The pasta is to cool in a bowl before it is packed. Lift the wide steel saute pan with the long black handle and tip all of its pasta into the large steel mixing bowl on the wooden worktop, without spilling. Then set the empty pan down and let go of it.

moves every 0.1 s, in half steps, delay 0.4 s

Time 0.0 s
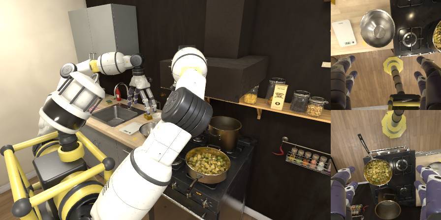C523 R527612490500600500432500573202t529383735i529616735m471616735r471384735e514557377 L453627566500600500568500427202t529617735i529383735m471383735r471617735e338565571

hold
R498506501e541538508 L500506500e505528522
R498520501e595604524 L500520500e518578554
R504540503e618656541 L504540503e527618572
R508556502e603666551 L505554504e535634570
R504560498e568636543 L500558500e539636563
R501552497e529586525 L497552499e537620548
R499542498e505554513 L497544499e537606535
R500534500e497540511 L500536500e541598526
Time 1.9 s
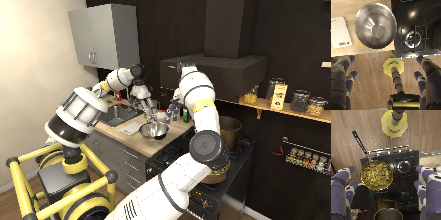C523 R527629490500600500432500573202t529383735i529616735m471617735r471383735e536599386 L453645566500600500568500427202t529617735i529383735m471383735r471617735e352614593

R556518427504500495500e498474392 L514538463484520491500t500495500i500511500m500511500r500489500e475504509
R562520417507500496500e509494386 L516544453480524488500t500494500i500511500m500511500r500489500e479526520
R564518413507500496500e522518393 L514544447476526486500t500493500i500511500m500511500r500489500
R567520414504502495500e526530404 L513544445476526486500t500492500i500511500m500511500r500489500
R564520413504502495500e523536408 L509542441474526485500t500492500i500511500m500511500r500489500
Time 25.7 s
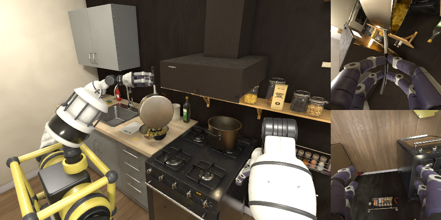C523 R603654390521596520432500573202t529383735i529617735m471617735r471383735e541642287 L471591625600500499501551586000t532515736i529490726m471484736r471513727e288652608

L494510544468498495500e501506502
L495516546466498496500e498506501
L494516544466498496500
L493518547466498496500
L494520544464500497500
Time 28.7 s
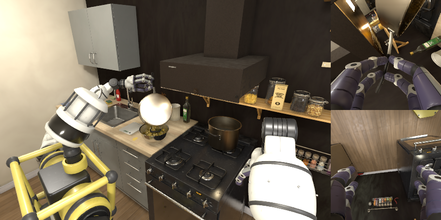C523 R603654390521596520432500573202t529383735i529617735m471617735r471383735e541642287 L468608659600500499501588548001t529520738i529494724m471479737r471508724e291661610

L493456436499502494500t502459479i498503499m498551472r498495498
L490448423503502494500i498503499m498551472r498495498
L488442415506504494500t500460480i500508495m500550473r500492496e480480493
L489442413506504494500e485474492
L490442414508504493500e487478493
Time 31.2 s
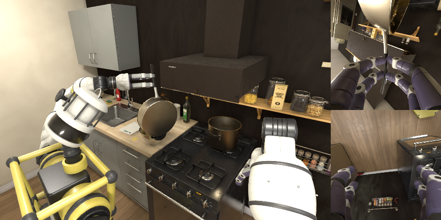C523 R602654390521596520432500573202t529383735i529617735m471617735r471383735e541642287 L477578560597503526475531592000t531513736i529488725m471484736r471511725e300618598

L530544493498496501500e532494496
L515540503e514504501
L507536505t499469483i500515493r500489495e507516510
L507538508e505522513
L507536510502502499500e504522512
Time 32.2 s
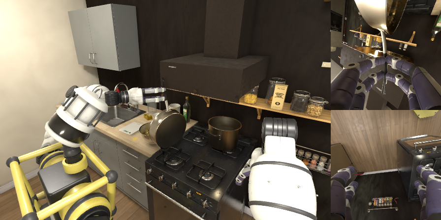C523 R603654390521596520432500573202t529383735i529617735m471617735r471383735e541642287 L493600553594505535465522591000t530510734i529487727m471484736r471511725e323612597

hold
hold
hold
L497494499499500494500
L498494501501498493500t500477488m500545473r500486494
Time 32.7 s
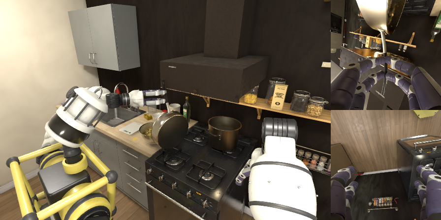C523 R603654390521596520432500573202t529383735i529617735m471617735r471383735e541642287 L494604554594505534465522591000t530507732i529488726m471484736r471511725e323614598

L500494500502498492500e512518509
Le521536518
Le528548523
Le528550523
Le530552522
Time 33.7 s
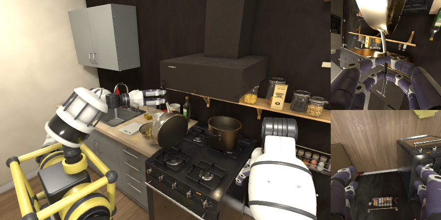C523 R602654390521596520432500573202t529383735i529617735m471617735r471383735e541642287 L494604554594505535465519592000t530507732i529488726m471485736r471512725e329623602

Le536554512
Le538558511
Le539558509
Le540556506
Le541556505
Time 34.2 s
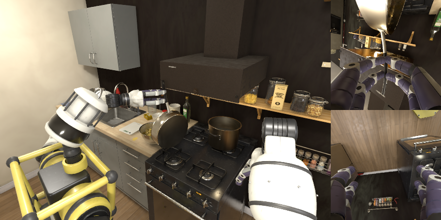C523 R603654390521596520432500573202t529383735i529617735m471617735r471383735e541642287 L493604554594505535465519592000t530507732i529488726m471485736r471512725e337635605

Lm500545473r500485493e542556502
Le542560502
Le545558499
Le546556496
Le546554493
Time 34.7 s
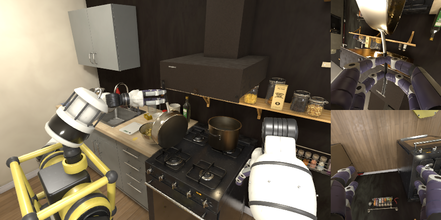C523 R603654390521596520432500573202t529383735i529617735m471617735r471383735e541642287 L493603554594505535465519592000t530507732i529488726m471485736r471512725e345647607

Re499502498 L498494496499500494500e536544494
L495486498e525530496
L488486502502498495500t499479490r500484493e506510499
L480484504504498495500t499475486m500544474r500488495e486496503
L476492506505500497500e480502504
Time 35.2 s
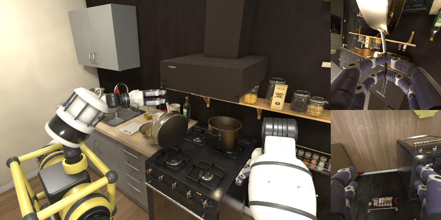C523 R603654390521596520432500573202t529383735i529617735m471617735r471383735e541642287 L494604554594505535465519592000t530507732i529488726m471485736r471512725e354659607

L473496510506500499500e473500505
Re501502502 L473502508506500499500e473504508
L473512505506500499500e473512508
L482526505504500500500e479518507
Re497498499 L490534503504500500500e485522506
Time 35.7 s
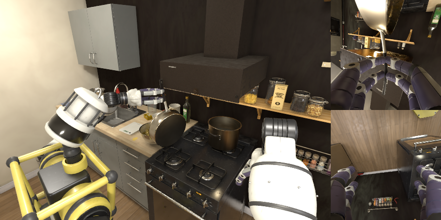C523 R603654390521596520432500573202t529383735i529617735m471617735r471383735e541642287 L490602556593505535464514592000t530506732i529487726m471485736r471512725e354661608

Re497500499 L499534494504500500500t499476487m500542475r500485494e495520503
L505530488504500500500e504516500
L511522483504500500500r500486494e514506497
L514516479505500502500e521496493
Re500504500 L520510473509500504500t500474487i500519492m500535480r500481491e533486489
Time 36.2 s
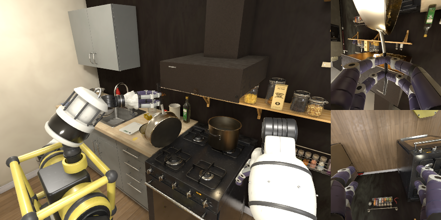C523 R602654390521596520432500573202t529383735i529617735m471617735r471383735e541642287 L485609557593506536464506593000t530506732i529487726m471486736r471513726e347662610

L531518465515500515500t500477487i500520492r500479491e546474484
L539510454517500516500t500506503i500490508m500493505r500509508
L540504444517500516500m500493504r500509507e560444472
L549506435518500517500i500492506r500506505e562424464
L556508427521500518500t500502501i500501502r500498501e571422455
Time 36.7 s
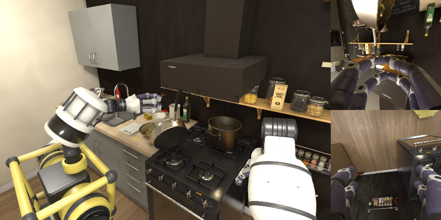C523 R602654390522596520432500573202t529383735i529617735m471617735r471383735e541642287 L488614552593507536464498593000t530503732i529485727m471498730r471517727e351663609

L552510429520500516500
L532508458i500504500r500496500
L508504489502502504500i500505500r500496500
Li500505500r500496500
Li500505500r500496500
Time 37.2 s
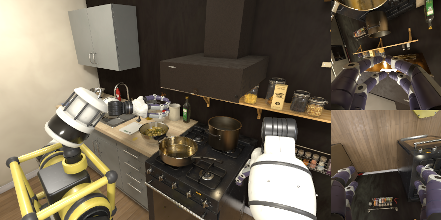C523 R602654390521596520432500573202t529383735i529617735m471617735r471383735e541642287 L501616535591513539465475590006t530509735i529478735m471492734r471523734e367647600

Li500505500r500496500
L500500500500500500500t500508500i500498500m500491500r500500501
R498498501 L493498499t500517499i500486499m500479500r500513500
L486500496t500526499i500473500m500469500r500525500
L476500493t500526500i500475500m500473500r500524500
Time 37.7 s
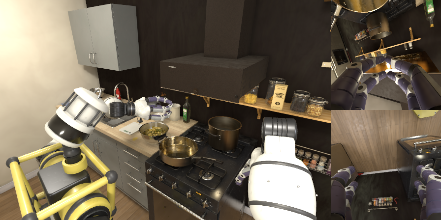C523 R602654390522596520432500573202t529383735i529617735m471617735r471383735e541642287 L503617532591515539466472590000t530509735i529485735m471492734r471517734e372643597

L464500492
L451498490
L445500487r500502500
L442500486
L442500486
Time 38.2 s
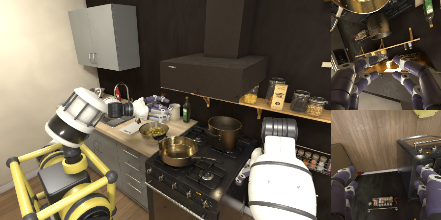C523 R602654390521596520432500573202t529383735i529617735m471617735r471383735e541642287 L500617531591514539466472590055t530540734i529460735m471460734r471540735e372643597

R500500500 L449500489
L459502491
L473500492
L484498495
hold
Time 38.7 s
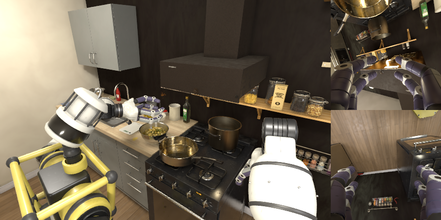C523 R602654390521596520432500573202t529383735i529617735m471617735r471383735e541642287 L484617528591514538467472590062t530544735i529456734m471456734r471543735e366641599

L498500501
hold
hold
hold
hold
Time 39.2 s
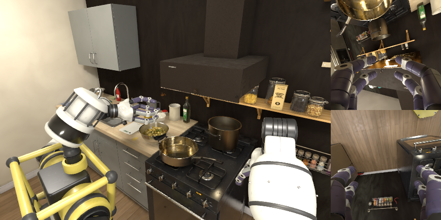C523 R602654390521596520432500573202t529383735i529617735m471617735r471383735e541642287 L479617526591514539466472590062t530544735i529456734m471456734r471544735e364640600

hold
hold
hold
hold
hold
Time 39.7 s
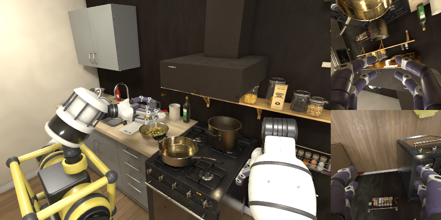C523 R602654390521596520432500573202t529383735i529617735m471617735r471383735e541642287 L479617526591515539466472590062t530544735i529456734m471456734r471544735e364640600

hold
hold
hold
hold
hold
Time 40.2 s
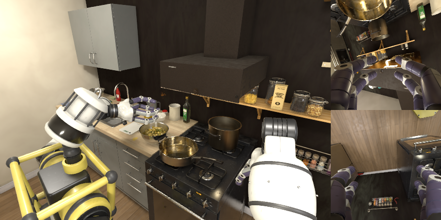C523 R602654390521596520432500573202t529383735i529617735m471617735r471383735e541642287 L479617526591515539466472590062t530544735i529456734m471456734r471544735e364640600

done
